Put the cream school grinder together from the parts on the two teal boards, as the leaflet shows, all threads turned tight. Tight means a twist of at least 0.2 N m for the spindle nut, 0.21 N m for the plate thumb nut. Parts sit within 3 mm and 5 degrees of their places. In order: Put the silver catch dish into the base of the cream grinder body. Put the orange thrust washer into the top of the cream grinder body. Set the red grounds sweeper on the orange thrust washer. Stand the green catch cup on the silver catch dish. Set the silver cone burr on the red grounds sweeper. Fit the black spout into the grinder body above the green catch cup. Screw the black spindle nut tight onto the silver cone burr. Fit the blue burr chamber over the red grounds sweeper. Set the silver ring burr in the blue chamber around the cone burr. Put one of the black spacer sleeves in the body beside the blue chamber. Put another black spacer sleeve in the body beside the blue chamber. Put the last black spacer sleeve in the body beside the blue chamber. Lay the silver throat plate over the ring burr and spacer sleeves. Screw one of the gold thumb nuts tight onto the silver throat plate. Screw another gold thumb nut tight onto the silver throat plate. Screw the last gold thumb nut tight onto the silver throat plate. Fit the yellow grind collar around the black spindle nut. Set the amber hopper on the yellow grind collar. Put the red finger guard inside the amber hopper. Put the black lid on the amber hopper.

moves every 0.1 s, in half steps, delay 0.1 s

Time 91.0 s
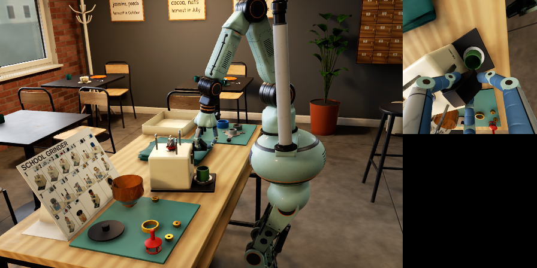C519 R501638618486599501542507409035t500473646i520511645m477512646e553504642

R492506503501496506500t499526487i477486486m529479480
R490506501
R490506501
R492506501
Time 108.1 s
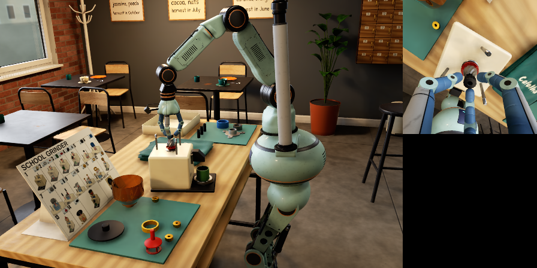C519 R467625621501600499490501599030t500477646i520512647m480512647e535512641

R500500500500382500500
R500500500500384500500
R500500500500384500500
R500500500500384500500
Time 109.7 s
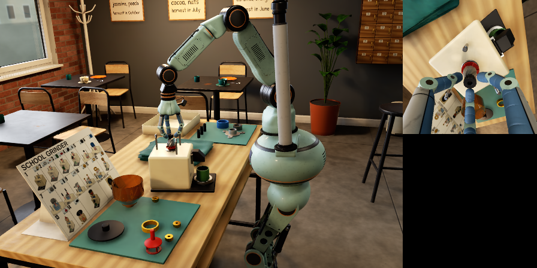C519 R467625621500600500541500409031t500476646i520512647m480512647e536512641

R500500500500382500500
R500500500500384500500
R500500500500390500500t500504500i496498500m504497500
R500502500500430500500
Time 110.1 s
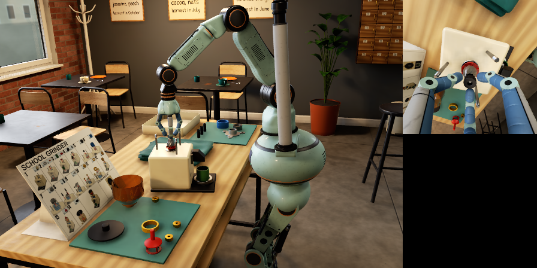C519 R467625621500600499597500474031t500476646i520512647m480512647e536512642

Rt500504500i496498500m504497500
R500502500t500504500i496497500m505498500
R500502500500500500500t500504500i496497500m501500500
Rt500502499i497498498m504498498
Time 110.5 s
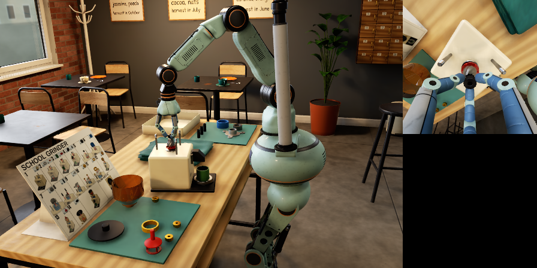C519 R467625621500600499600500505021t500481647i516509647m484509647e536512641

Rt500507496i489494494m511493494
R500500500500508500500t500513493i482490489m519489489
R500500500500550500500t500510495i486492492m515492492
R500500500500594500500
R500500500500614500500t500510495i486492492m514491492
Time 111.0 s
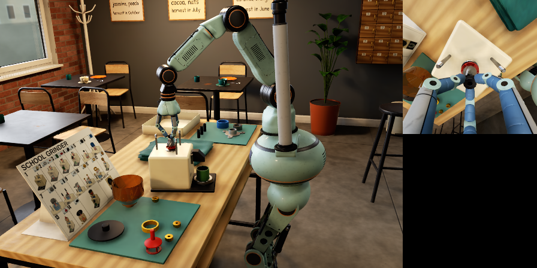C519 R467625621500600499598500479019t500482646i515509646m486509646e536512641

R500500500500616500500t500512495i484491491m516489491
R500500500500618500500t500514494i481491490m517488489
R500500500500620500500t500514493i481490489m518488488
R500500500500616500500
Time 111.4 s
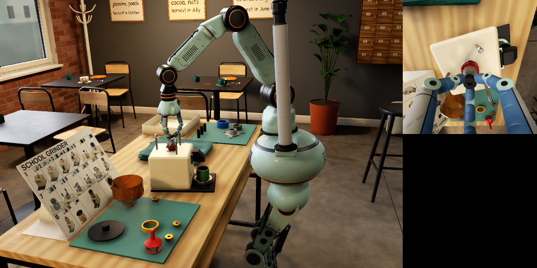C519 R467626621500600500546500411018t500482646i515509646m486508646e536512641

R500500500500618500500
R500500500500618500500
R500500500500618500500
R500498500500620500500
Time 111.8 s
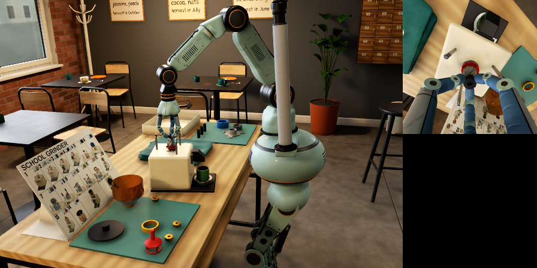C519 R467626621500600500460500408018t500482646i515509646m486508646e535512641

R500498500500618500500
R500500500500618500500
R500500500500618500500
R500500500500618500500
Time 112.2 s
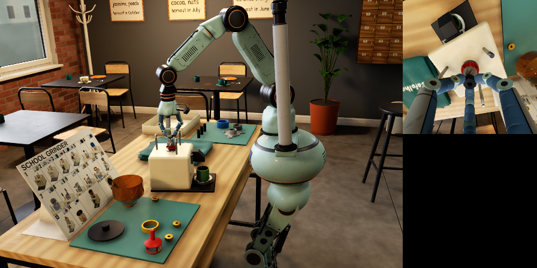C519 R467626621501600501407501464018t500482646i515509646m486508646e535512641

R500500500500618500500
R500500500500618500500
R500500498500616500500
R500500498500618502500
